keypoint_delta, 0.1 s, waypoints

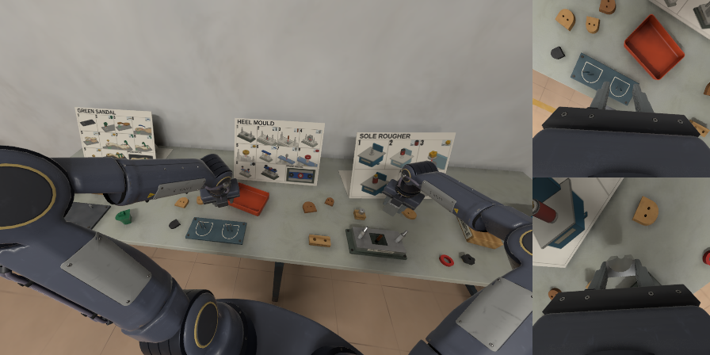R 503 620 457, 18 97 17, 68 0 -73, 45. L -150 532 413, -10 94 32, 96 1 28, 42. Base. Camera 710, 0 71 71, 100 0 0

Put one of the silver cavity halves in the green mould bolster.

R459478469528501486488501482 L500500500 B500500500
